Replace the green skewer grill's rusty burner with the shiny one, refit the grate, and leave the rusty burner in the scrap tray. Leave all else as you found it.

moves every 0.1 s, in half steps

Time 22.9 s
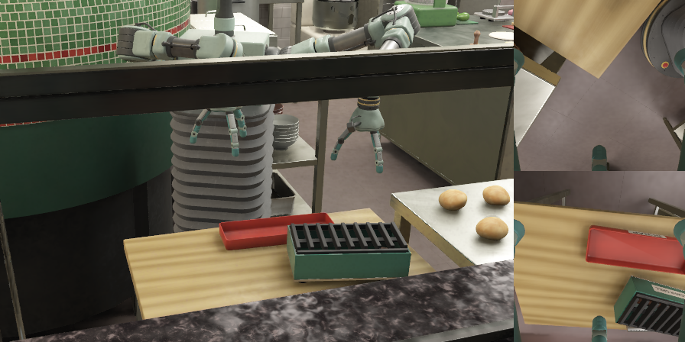C523 R485649658500600500599500489142t500418647i571541647m429541647e423593692 L582668681500600500401500511142t500582647i571459647m429459647e610583741

R497498503 L499496504
hold
L501496504500498500500
L504496506500494500500
L512496508498488499500
L517496512497482501500e512516515
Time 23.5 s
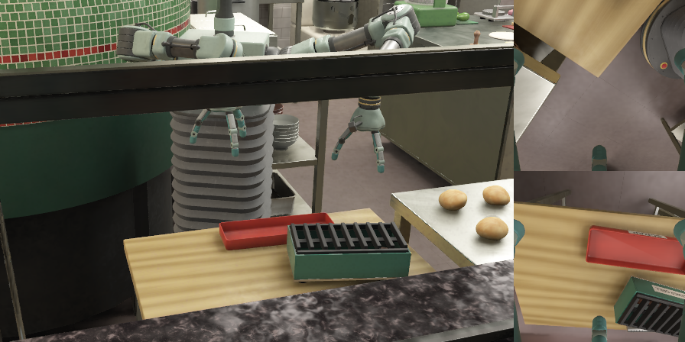C523 R485649658500600500599500489142t500418647i571541647m429541647e423593692 L583667682500600500400500508142t500582647i571459647m429459647e610583742

L521496513497476501500e516522520
L524498516499472502500e518528521
L525500519499468502500e520532523
L525502521501464504500e521536526
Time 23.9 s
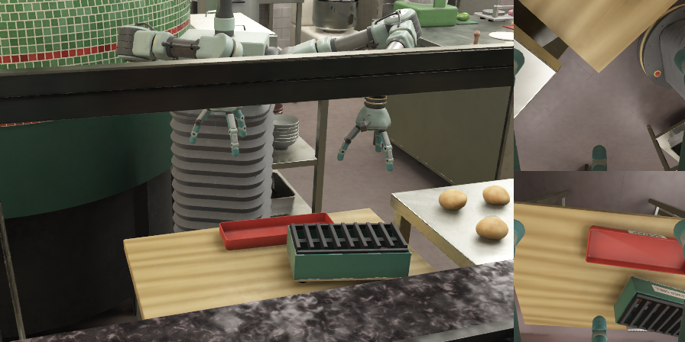C523 R485649658500600500599500489142t500418647i571541647m429541647e423593692 L586668683499600499400499495142t500582647i571459647m429459647e614588747

L525504521501460504500e522542529
L522506522502458507500e523550527
L518512521502456507500e523558525
L513514519504454508500e521562518
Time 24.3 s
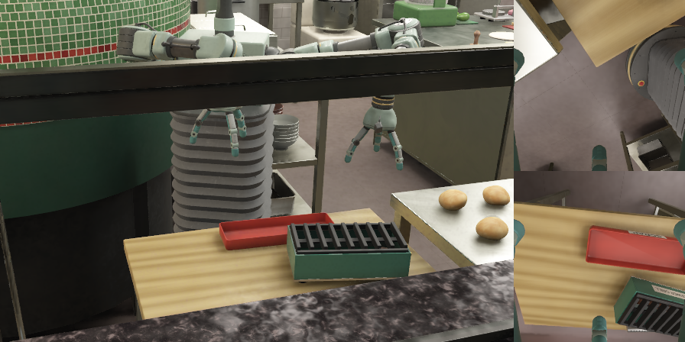C523 R485649658500600500599500489142t500418647i571541647m429541647e423593692 L591669687494600499405494468142t500582647i571459647m429459647e618596753

L508520515504454508500e519566513
L501522511506454508500e517570506
L492522506505454510500e515576501
L483522501508454509500e511576491
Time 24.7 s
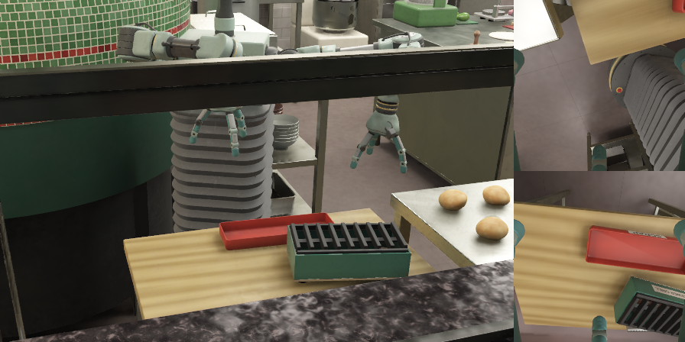C523 R485649658500600500599500489142t500418647i571541647m429541647e423593692 L592673689489599500419491442142t500582647i571459647m429459647e621607755

L473522493508456509500e508582477
L466520489510458508500e503576467
L458514480510460508500
Re506502500 L455508477511462506500e492566449
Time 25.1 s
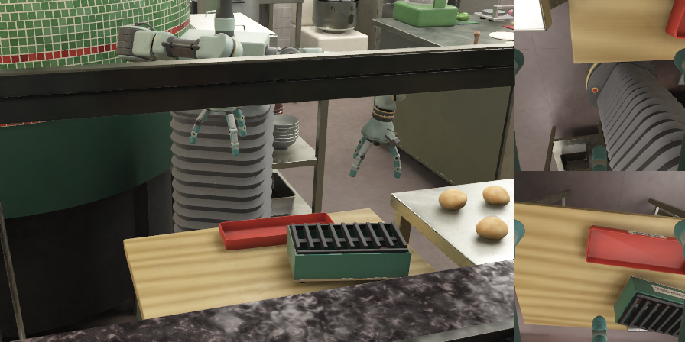C523 R485649658500600500599500489142t500418647i571541647m429541647e423593692 L586677686484599502437491423142t500582647i571459647m429459647e622619751

L451502471509464503500e490560442
L448496468508466501500e484548435
R499496504 L443490464507468498500e480536428
L443484464508470496500e476528427
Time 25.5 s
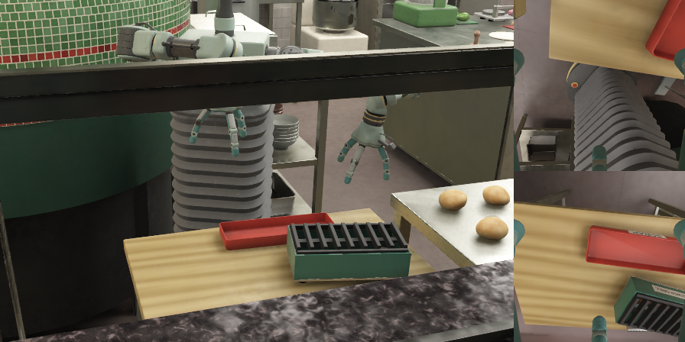C523 R485649658500600500599500489142t500418647i571541647m429541647e423592692 L578677681482598504455495411142t500582647i571459647m429459647e619628741

L444476464506472494500e474514426
L448470466505474491500e470506425
L452466467504476489500e472496432
L456462468502476488500e470490433
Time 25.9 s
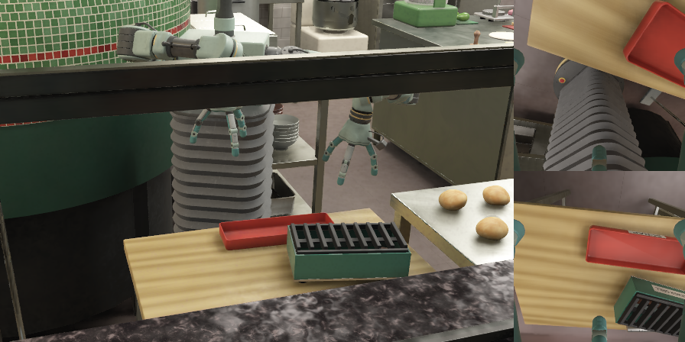C523 R485649658500600500599500489142t500418647i571541647m429541647e423592692 L569673674486599505470500405142t500582647i571459647m429459647e615629729

L457460471499476489500e472482440
L462460475497478489500
L467462478497480489500
L470462482497482489500
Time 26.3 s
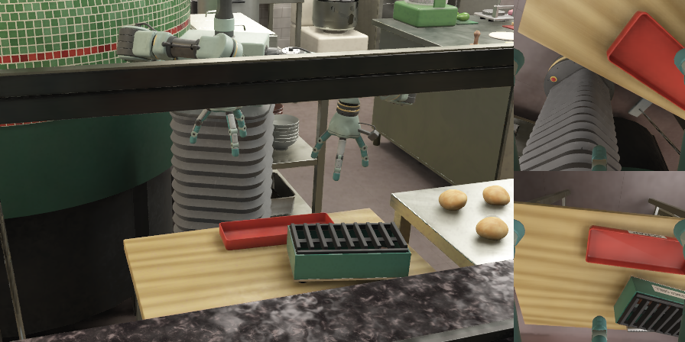C523 R485649658500600500599500489142t500418647i571541647m429541647e423593693 L562667669493600503484501401142t500582647i571459647m429459647e610626720

L474464483497484489500e477476461
L479468487497486491500e481474468
Re504500499 L484474492498490493500e484476478
L487480496497492495500
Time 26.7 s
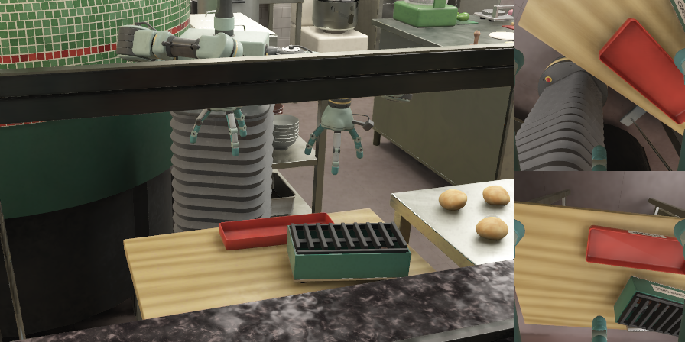C523 R485648658500600500599500489142t500418647i571541647m429541647e423592692 L559661666498600501493500400142t500582647i571459647m429459647e607622714

L492488499
L496490499499496497500
L497494501
hold
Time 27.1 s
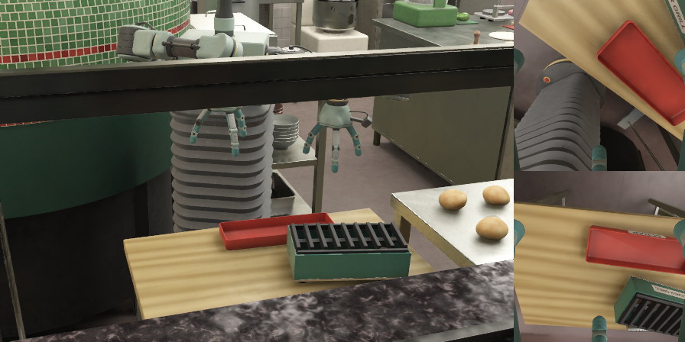C523 R485649658500600500599500489142t500418647i571541647m429541647e423592693 L558660665500600500495500400142t500582647i571459647m429459647e606621713

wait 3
L497496503
L496494505
hold
hold
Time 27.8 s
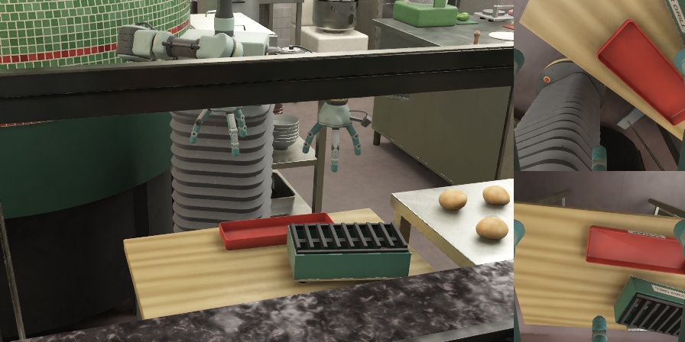C523 R485649658500600500599500489142t500418647i571541647m429541647e423592693 L558660665500600500495500400142t500582647i571459647m429459647e606621713

hold
hold
B504504502
B510513505
B519524508
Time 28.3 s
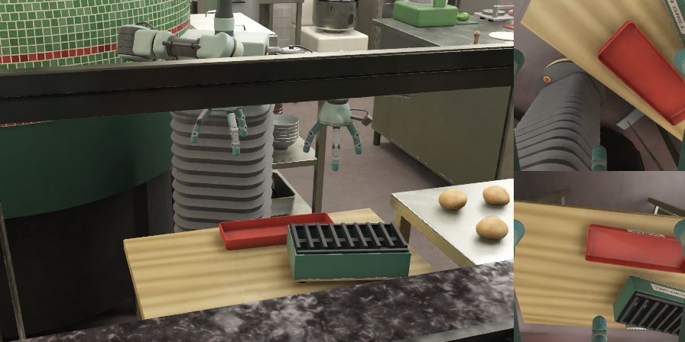C523 R486648657500600500599500489142t500418647i571541647m429541647e426592690 L559659665500600500496500400142t500582647i571459647m429459647e608621712

B527533512
B534541515
B538548518
B541552518
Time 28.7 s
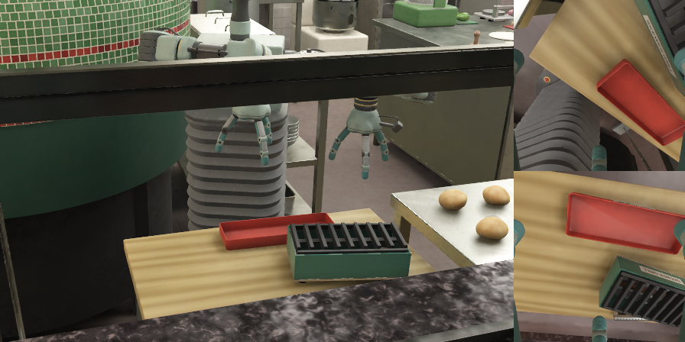C523 R506649642500600501600500493142t500418647i571541647m429541647e444592674 L579660653500600500500500400142t500582647i571459647m429459647e624621703

B543554519
B542553519
B540551519
B536546517
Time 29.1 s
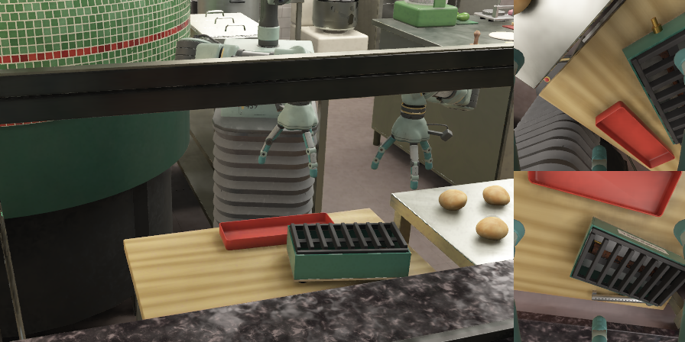C523 R534649625499600501600501499142t500418647i571541647m429541647e469592654 L606660640500600500505500400142t500582647i571459647m429459647e648621692

B531539514
B524530511
B517520508
B508510504
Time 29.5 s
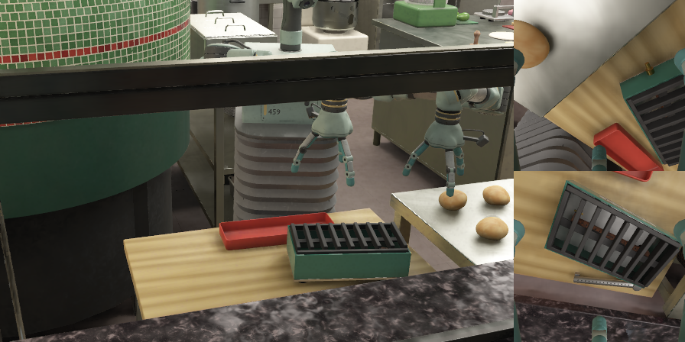C523 R551649615499600501600501502142t500418647i571541647m429541647e484592641 L623660632500600500509500400142t500582647i571459647m429459647e663621686

hold
hold
hold
hold
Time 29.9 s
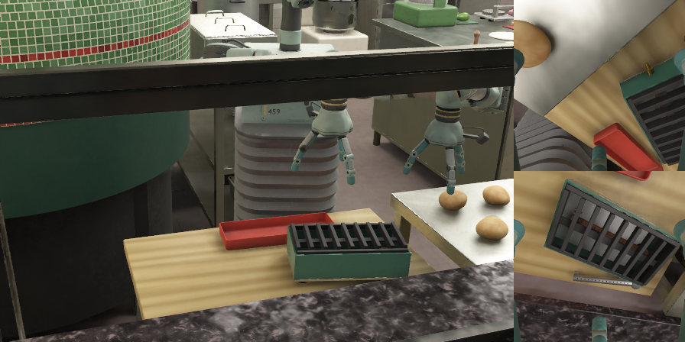C523 R550648616500600500600500502142t500418647i571541647m429541647e485592641 L622659633500600500509500400142t500582647i571459647m429459647e664621685

hold
hold
hold
hold
